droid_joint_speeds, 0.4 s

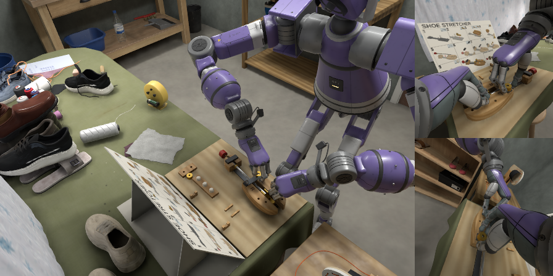R joints 104 49 -98 117 67 -38 6, 439 -45 802, 2 3 -100, 38 92 3, 24, tips 15 27 124, 24 66 125, 5 66 125, -10 41 61. L joints 56 45 -47 116 54 -45 30, 458 34 802, -11 -48 -87, -88 45 -14, 0, tips 14 -42 124, 22 -51 126, 4 -49 125, -11 -47 119. Torso joints 373. Base. Camera 1008 325 1595, -50 -53 -68, -67 74 -8

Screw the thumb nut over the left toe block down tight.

[-0.02, -0.28, 0.18, -0.66, 1.55, -0.62, -2.46, 0.75, 0.000, 0.000, 0.000, 0.000, 0.000, 0.000, 0.001, 0.002, 0.000, 0.000, 0.000, 0.008, 0.00, 0.00, 0.00, 0.00, 0.00, 0.00, 0.00, 1.00, 0.000, 0.000, 0.000, 0.000, 0.000, 0.000, 0.000, 0.000, 0.000, 0.000, 0.000, 0.000, 0.000, 0.000, 0.000, 0.000]
